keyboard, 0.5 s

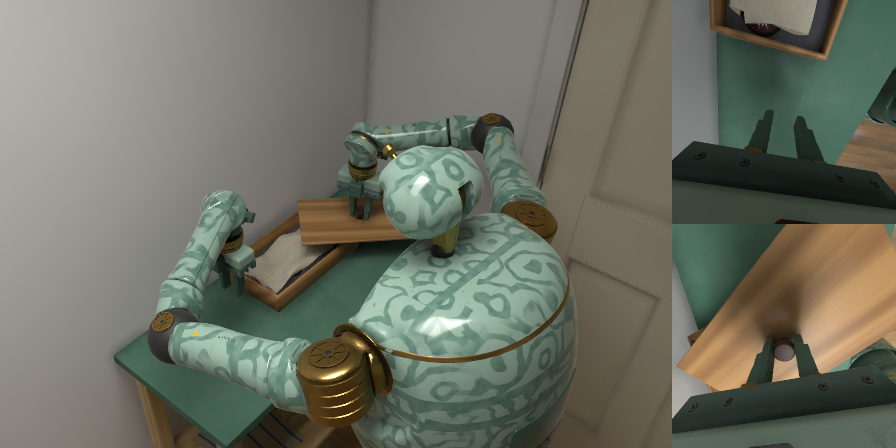R 75 1044 1325, -1 100 0, 91 0 -42, 27. L -208 1024 1039, 1 100 0, 78 -1 -63, 30. Base. Camera 1944, 1 63 77, 100 -1 0

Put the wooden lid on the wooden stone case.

R> a68 s47 q20 x15
